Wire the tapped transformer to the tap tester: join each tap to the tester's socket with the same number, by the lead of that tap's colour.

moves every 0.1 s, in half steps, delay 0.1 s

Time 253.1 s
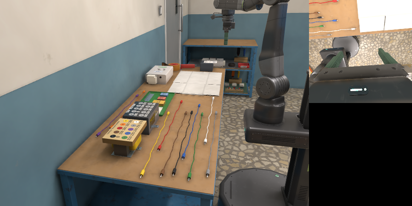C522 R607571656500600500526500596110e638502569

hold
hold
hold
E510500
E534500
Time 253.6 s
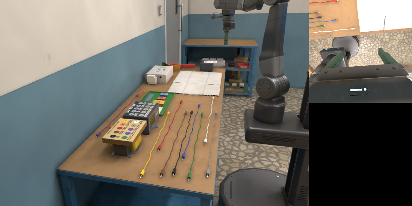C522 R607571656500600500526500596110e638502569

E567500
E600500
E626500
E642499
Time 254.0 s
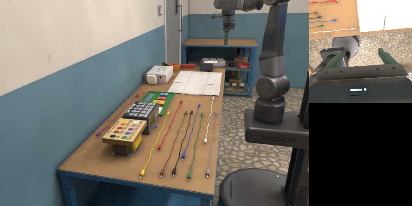C522 R607571656500600500526500596110e638502569

E645499
E635499
E612500
E580500
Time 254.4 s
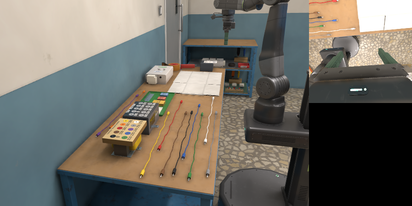C522 R607571656500600500526500596110e638502569

hold
hold
hold
hold
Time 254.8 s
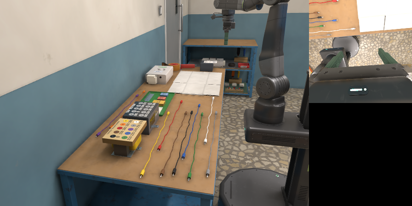C522 R607571656500600500526500596110e638502569

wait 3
R492496485500500500460
R482492466500500502460
R468484441502500504460
R458478423502500504500
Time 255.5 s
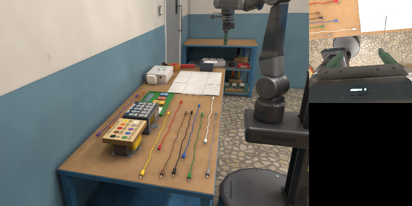C522 R605570653499600500526500596110e639501567

R450476409501500506500
R446476406501500506460
R446476406501500506460
R446476406501500506471
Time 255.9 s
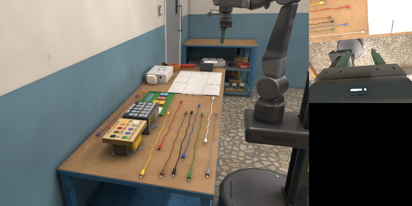C522 R595565635496600502526499596055e647501556

R446476406499500506500
R446476404499502506500
R446476404501502506500
R446476406501500506500
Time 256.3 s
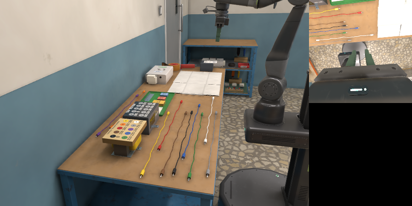C522 R584560614492600503527500596026e657502552

R446476406501500506500
R444476406501500506500
R444476404499500508500
R444474404499500508500
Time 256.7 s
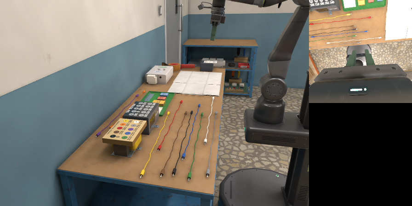C522 R572555594489599504527499596026e663503555

R444474406501500506500
R444476406501500506500
R444476404499500506500
R444476404499500506500
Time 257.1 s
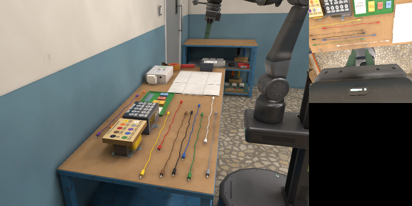C522 R562550576485599506527499596026e661502561

R444476406501500506500
R444476406501500506500
R444476404501500506500
R444478404501500506500
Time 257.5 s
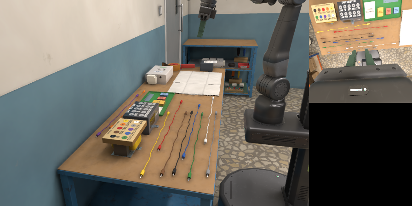C522 R549544553480598507528499596026e651501562

R446478410501500506500
R454480419499500506500
R464484438
R477488461500500502500
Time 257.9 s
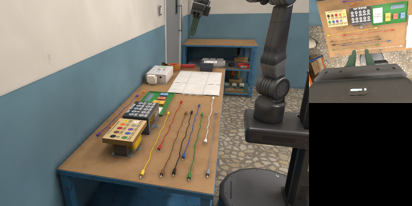C522 R538540534476597507528499596026e638501556

R490494483
R498498496
hold
hold
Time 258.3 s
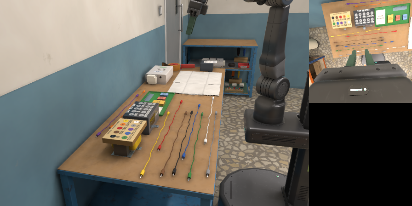C522 R534538528475597508528499596026e633502553

hold
hold
R502498502
R502498504
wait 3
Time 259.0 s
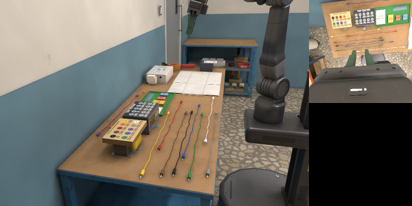C522 R534538529475597508528500596026e633502554

R502504502
R502514502e502514502
R502530502e502532502
R500544500e502542502
R500548500e502542502
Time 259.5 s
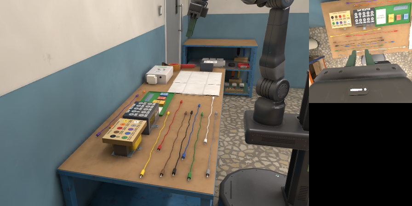C522 R535542529475597508528500596026e634505554

R502546500e502540502
R502540502e502540502
R500538502e502540500
R500538502e500540500
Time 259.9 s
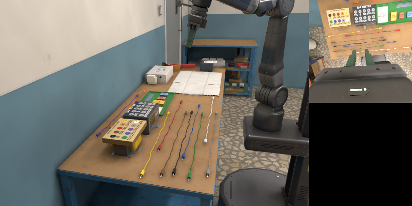C522 R535552528475597508528500596026e634514554

R502538502e500540500
R502536502e500540500
R500526502e498540500
R500512500e498526498
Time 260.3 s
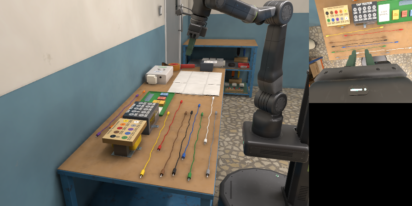C522 R535560529475597508528500596026e634522554

hold
hold
hold
hold
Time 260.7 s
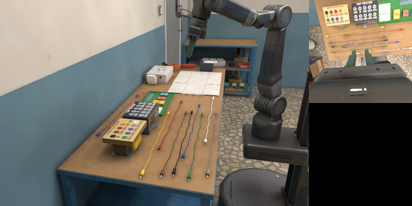C522 R534562528475597508528500596026e634526554

R499514510500498500506
R494530517502494498500
R491546527507486491500
R488558534512476486500
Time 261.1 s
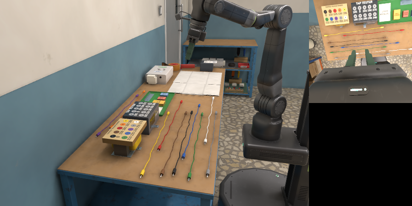C522 R534565530476597508526499597032e634526554

R488562536518466480500
R490560535521460475500
R490558535521456475500
R490556535521456475500
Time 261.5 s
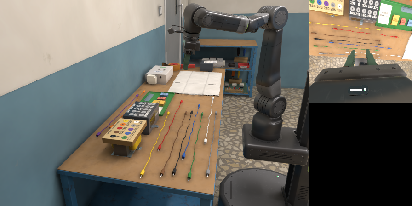C522 R531578537487598515501485599032e627526552

R488554536523456475500
R488554536523456475500
R489554538523456475500
R489554538523454475500
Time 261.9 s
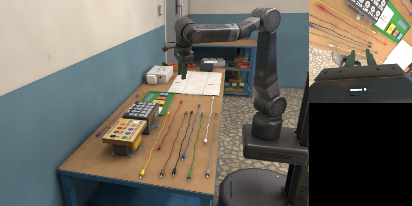C522 R529590545499596529465473590032e619528549

R488554536523454475500
R488554536521456475500
R488554536521456475500
R486554536523456475500
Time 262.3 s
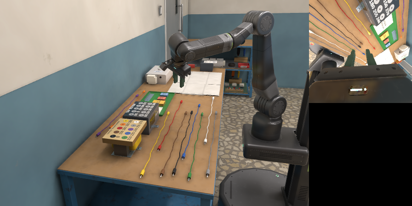C522 R526602553504589545433469567032e611531546

R486552536523456475500
R486552536521456475500
R486552536521456475500
R484554536521456475500
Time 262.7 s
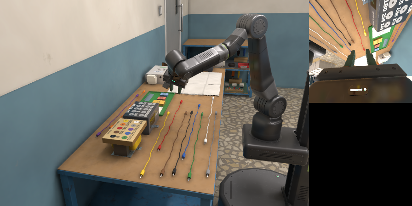C522 R522614560503580560410476536032e604534543

R484554534521456477500
R486554536521458477500
R487560538518464480500
R485566540512472486500
